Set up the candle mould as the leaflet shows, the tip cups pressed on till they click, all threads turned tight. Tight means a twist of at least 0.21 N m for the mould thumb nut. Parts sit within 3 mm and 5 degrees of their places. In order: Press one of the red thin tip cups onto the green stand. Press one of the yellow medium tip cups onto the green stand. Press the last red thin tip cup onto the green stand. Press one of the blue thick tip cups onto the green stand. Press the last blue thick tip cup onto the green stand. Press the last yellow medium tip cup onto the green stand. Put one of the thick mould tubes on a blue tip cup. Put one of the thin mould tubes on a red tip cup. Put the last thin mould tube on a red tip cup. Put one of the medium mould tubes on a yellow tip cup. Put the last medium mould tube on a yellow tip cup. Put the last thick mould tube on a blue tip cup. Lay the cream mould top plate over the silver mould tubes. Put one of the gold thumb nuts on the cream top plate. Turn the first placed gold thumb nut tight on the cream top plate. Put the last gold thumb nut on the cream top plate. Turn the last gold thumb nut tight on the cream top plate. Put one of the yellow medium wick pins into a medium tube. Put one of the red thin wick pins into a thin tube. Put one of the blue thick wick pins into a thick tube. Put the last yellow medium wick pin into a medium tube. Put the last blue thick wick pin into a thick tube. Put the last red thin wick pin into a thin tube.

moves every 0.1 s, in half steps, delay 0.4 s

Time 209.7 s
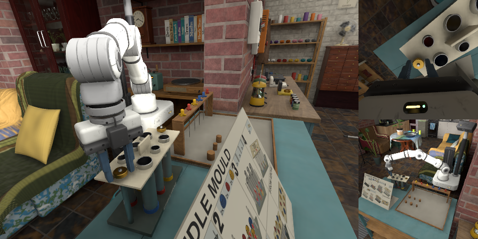C523 R463564331500600500562500578037e453495423

R500500500500386500500
R500500500500386500500
R500500500500386500500
R500500500500386500500
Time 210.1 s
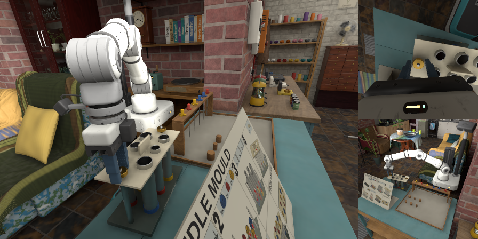C523 R463564331500600500485500599037e453495423

R500500500500386500500
R500498500500386500500
R500498500500386500500
R499500501500386500500
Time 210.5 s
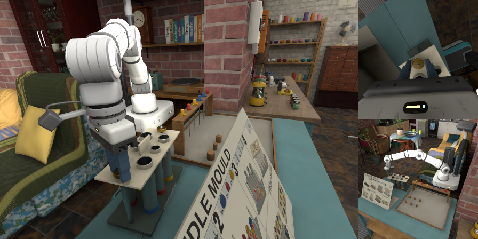C523 R464564330500600500417500556037e453495423

R499500501500386500500
R500500500500386500500
R500500500499386501500
R500500500499386501500
